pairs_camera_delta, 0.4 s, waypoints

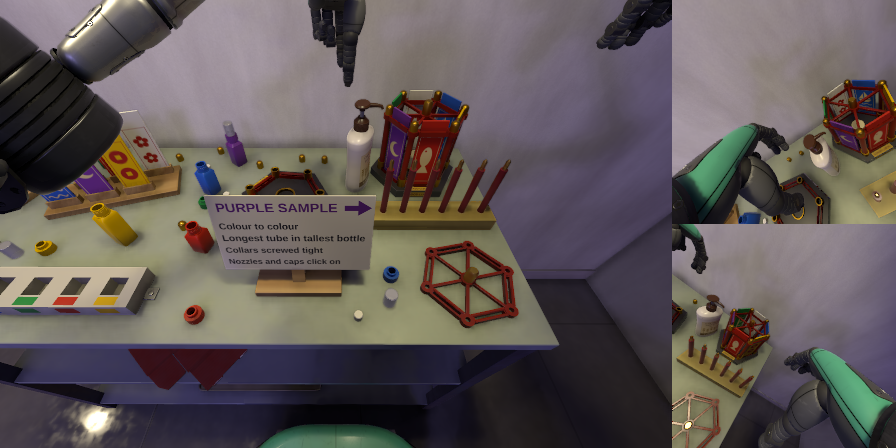R 341 -187 296, 0 66 75, 1 -75 66, 96, tips 15 -12 123, 21 106 124, 4 106 125, -13 107 122, -28 104 102. L 18 -260 447, 2 66 75, 1 75 -66, 64, tips 15 -6 124, 24 -84 126, 6 -87 125, -10 -40 67, -22 -39 60. Base. Head 0 40. Camera 1274, 0 -66 -75

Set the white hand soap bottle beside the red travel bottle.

R: position x=+0 y=+0 z=+0 | L: position x=+25 y=-17 z=+53 rotation rx=+0.3 ry=+0.6 rz=-1.5 grip=-15 thumb thumb_x=+0 thumb_y=-11 thumb_z=+0 index index_x=+0 index_y=+6 index_z=+0 middle middle_x=+0 middle_y=+8 middle_z=+0 ring ring_x=+0 ring_y=-1 ring_z=-1 little little_x=+1 little_y=+0 little_z=-1 | base forward=+0 left=+0 turn_left=+0.0
